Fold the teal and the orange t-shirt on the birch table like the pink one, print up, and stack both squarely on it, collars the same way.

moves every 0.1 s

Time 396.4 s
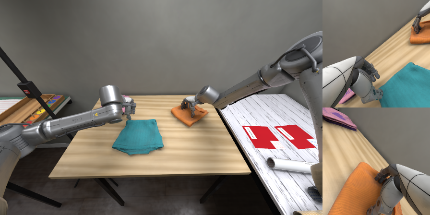C540 R544631399500600501457499590080t511503634i525599636m507598635r489594631e597521327 L456614373500600500495500400030t515473634i524426635m506427635r489426631e378580302

R509500491500514499500
R509500491499515500500
R509500491499515500500e496495500
R509501491500515499500e499498500
R510501490500516499500e499499500
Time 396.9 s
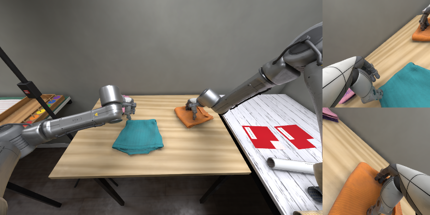C540 R549631395500600501483499599080t511503634i525599636m507598635r489594631e596516326 L456614373500600500495500400030t515473634i524426635m506427635r489426631e378580302

R509500490500516500500e500500500
R509500490500517500500e501502500
R509500490499518500500e501504501
R509501489499518499500e505506500
R509501489500518499500e508511500
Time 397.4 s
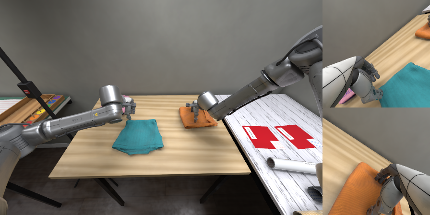C540 R554631391500600500515500599080t511503634i525599636m507598635r489594631e598517325 L456614373500600500495500400030t515473634i524426635m506427635r489426631e378580302

R509501489500519500500e509514500
R509500489500519500500e510516500
R508501489499519500500e511519500
R508501490499519500500e511521500
R508501489500519499500e508521501
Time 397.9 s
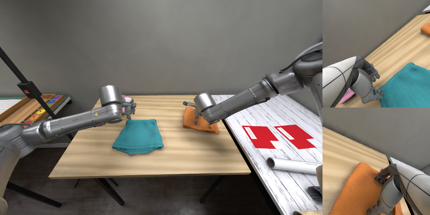C540 R558631386499600500549500587080t511503634i525599636m507597635r489594631e605525324 L456614373500600500495500400030t515473634i524426635m506427635r489426631e378580302

R508500490500519499500e501514503
R507500490499519500500e496507504
R506501490499518500500e492503505
R505500491500518500500
R504500492500518500500
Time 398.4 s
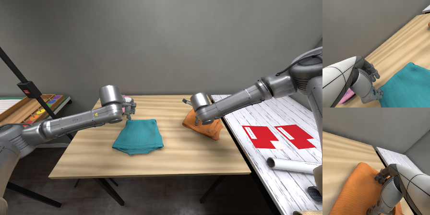C540 R562631381500600501576500565079t511503634i525599636m507597635r489594631e604528325 L456614373500600500495500400030t515473634i524426635m506427635r489426631e378580303

R504501493499518500500
R503500493499517500500
R503500493500516500500
R503500494500515500500
R503500494499515500500e489502506
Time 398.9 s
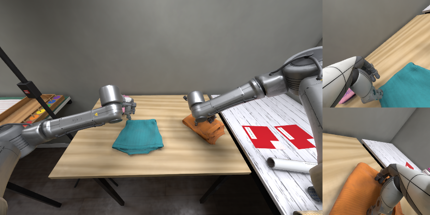C540 R564631378500600501591500542079t511503634i525599636m507597635r489594631e601530327 L456614373500600500495500400030t515473634i524426635m506427635r489426631e378580302

R502500495499515500500
R502500495500514500500
R502501495500513500500
R502500496500512500500
R501500496500512500500
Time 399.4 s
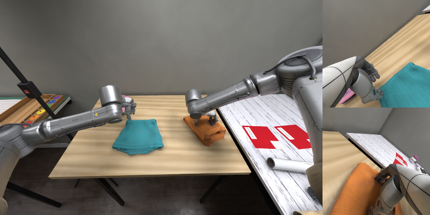C540 R565631376500600500599500515079t511503634i525598636m507597635r489594631e598530329 L456614373500600500495500400030t515473634i524426635m506427635r489426631e378580302

R501500496500512500500
R501500497500511500500
R501501497500510500500
R501501496500510500500
R498501496499509501500
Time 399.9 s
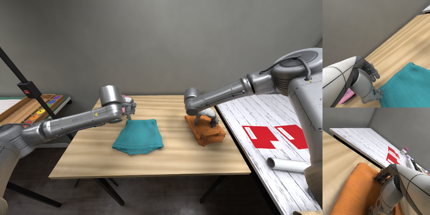C540 R565631374501600501600499494079t511502634i525598636m507597635r489594631e597532330 L456614373500600500495500400030t515473634i524426635m506427635r489426631e378580302

R492503497499507501500e513542499
R499501498500508500500e530575491 Le501500501
R509500499501508500500e523558490
Re510523494
hold
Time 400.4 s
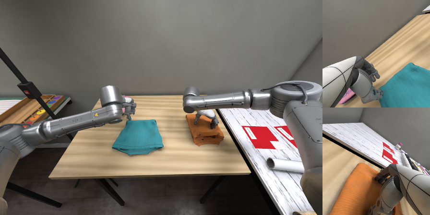C540 R565631374500600500598500482079t511502634i525598636m507596635r489594631e605552327 L456614373500600500495500400030t515473634i524426635m506427635r489426631e378580302

hold
R500500499
Rm500501500
hold
hold
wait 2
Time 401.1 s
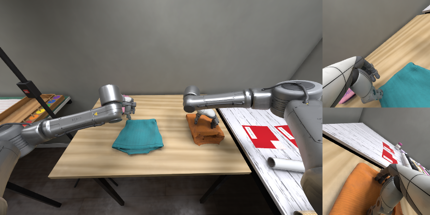C540 R565631374500600500598500482080t511502634i525598636m507597635r489594631e605552327 L456613373500600500495500400030t515473634i524426635m506427635r489426631e378579303

hold
R499489498500496500500t500499500i500501500r500501500e499489501 L499499496
R497478497500492500500i500502500m500502501r500504500e499474501 L498499492e499501498
R496474497500491500500t499497500i500505500m500506501r500509500e498469500 L497499490e497499496
R496476497500492500500t500498500i500503500m500504500e498471500 L497499490e497500496
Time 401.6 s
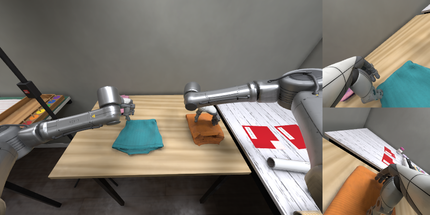C540 R564623373501600500600499493086t510500634i525602636m507601636r489600631e605543327 L455614370500600500495500400030t515473634i524426635m506427635r489426631e377580301

R495482496500491500500i500502500m500503500r500505500e499480499 L497500491
R494487496499490500500m500500499r500501500 L498500491
R493490496499490500500t500502500m500499500 L498499491
R492492496500490500500t500508501i499496501m500497500r500497500 L497499490
R490493495500489500500t500501500i499499500 L497500489
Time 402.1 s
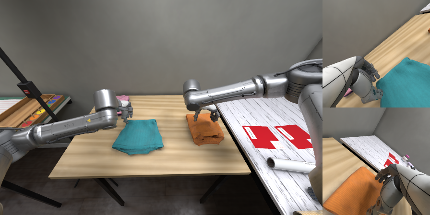C540 R561617371501600500600499510083t511502634i525602636m507601635r489602631e605536326 L454614365500600500495500400030t515473634i524426635m506427635r489426631e374580298

R488493494500488501500t500502499i500498499m500497500r500496500 L497500489
R485493494500487501500t500500499 L497500489
R484494493500487500500t500503500i500497500m500497500r500497500 L496500489
R482495493500486500500t500501500i500499500m499500500r500497500 L496500489
R481495492500485500500t500506500i500496500m500498499r500496500 L497500488
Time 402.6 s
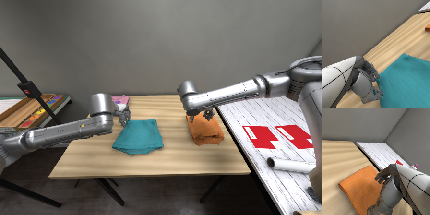C540 R551614368500600500593500537077t511505634i525598636m506597635r489596631e605535326 L452615359500600500495500400030t515473634i524426635m506427635r489426631e372580295

R479495491500485500500t500501500i500499500m500499500r500499500e494495503 L497500488
R478495491500485500500t500503500i500497500m500495500r500497500 L497500488
R476495491500484501500t501504500i500495500m500495500r500496500 L496501488
R475497490500483501500m500495500r500495500 L496501488
R475497490500483500500t501504500i500495500m500495500r500495500 L497501489
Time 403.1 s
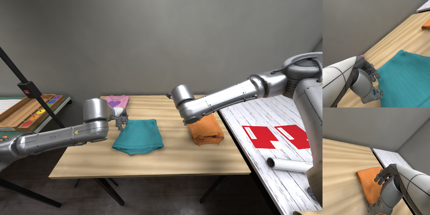C540 R538612363500600500577500564064t512511634i525592635m506591635r489590631e601533328 L450615353500600500495500400030t515473634i524426635m506427635r489426631e369581291

R476498490500483500500t501504500i500495500m500495500r500495500 L497502489
R476499489500483501500t501504500i500495500m500495500 L497502489
R476499489500483501500t501504500i500495500m500495500r500496500e490500504 L497501489
R477500489500483500500t501504500i500495500e490498504 L497501490
R477501488500483500500t500504500i500498500m500499500r500496500 L497502490
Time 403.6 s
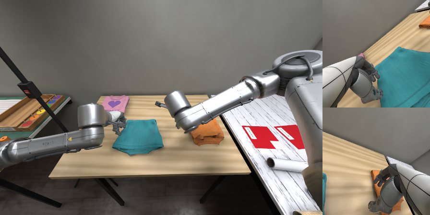C540 R525612357501600500552499585051t513517634i525584635m506584635r489584631e595532330 L448617348500600500495500400030t515473634i524426635m506427635r489426631e366581287

R477501489500484501500t501511499i500494500m500497500 L498502491
R477501489500484501500t500501500i500497500r500498500 L498502492
R477503488500485500500t500501500i500497500m500497500r500498500 L498503492
R478504488500485500500t500503500i500497500r500497500 L498502492
R479504488500486501500t500500501i500498500r500499500e492503504 L498502493
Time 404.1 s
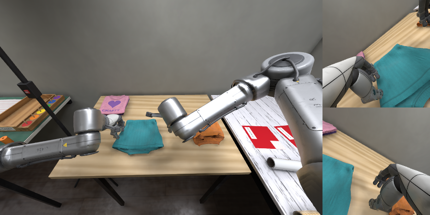C540 R513613352501600500528499596042t514522634i525579635m506580635r489580631e590534333 L447618344500600500495500400030t515473634i524426635m506427635r489426631e364582283

R481504489500487501500t500502500i500497500m500496500r500497500 L499502494
R482504490500487501500t500504500i500497500m500498500 L500502494e504518494
R483505490499488500500t500501500i500499500r500499500 L500503494e510536490
R485505490499489500500t500502500i500499500m500498500r500498500 L499504495e511534489
R486504491500489501500t500505499i500496499r500497500 L498505495500500501500e508523491
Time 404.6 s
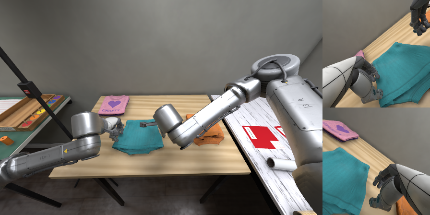C540 R503616346501600500504500600036t514525634i525576635m506578635r489578631e585536335 L446620341501600500495500400030t515473634i524426635m506427635r489426631e367593278

R487505492500489501500t500501500i500498500m500499500r500499500 L499506496e504513494
R488506492500490500500t500501500i500499500m500497500r500498500 L501506496
R489506492500491500500t500504500i500498500m500498500 L500506497
R490508492500492501500t500500501i500499500m500499500 L500506497
R491514493500492501500t500503500i500498500m500499500 L500505497
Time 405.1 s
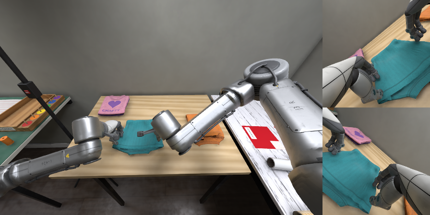C540 R495621342500600500484500599029t515529634i525573635m506574635r489574631e582540336 L445624340500600500495500400030t515473634i524426635m506427635r489426631e367597275

R493519494500493501500t500498500i500501500 L500504497
R496513495e496510501 L500503498
hold
R501499499500500500500
Lt500497500i500502500r500503500
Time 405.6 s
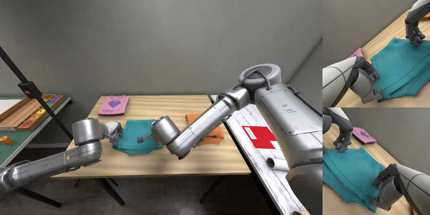C540 R494626341500600500479500598030t515528634i525573635m506573635r489574631e580544336 L445626339500600500495500400030t515473634i524426635m506427635r489426631e367598274

Lt500493499i500504499m500502500r500505500
R501500499 L501499499t501489497i500506498m500503499r500505500
R500503499 L501502499t500493498i500504499r500504500
R500507499 L501506499t499499500i500501500m500501500
R501510499 L502510499t498509502i500495501m500497501r500494500
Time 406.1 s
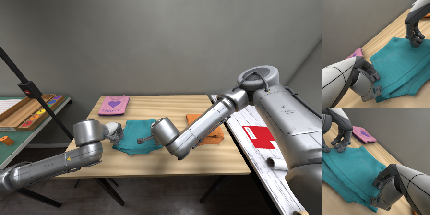C540 R494627341500600500480500598030t515528634i525573635m506573635r489574631e580546337 L445627339500600500495500400017t516464632i524432634m506429634r489432631e367599274

R501511499 L502511499i500495501
R501510499 L502510499r500495500
R502508499 L502508499
R505504500m500501500 L505505499
R508501500 L508501499t499503501i501499501
